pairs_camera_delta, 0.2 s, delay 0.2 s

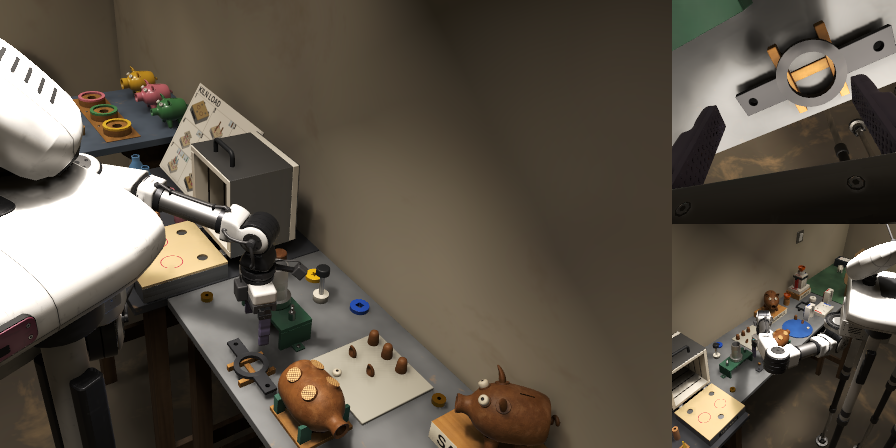R -165 205 1346, -9 84 53, 37 52 -77, 93. Base. Camera 1012, 8 -84 -53

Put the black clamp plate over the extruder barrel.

position x=-11 y=+61 z=+4 rotation rx=-2.1 ry=+17.0 rz=+10.8 | base forward=+0 left=+0 turn_left=+0.0
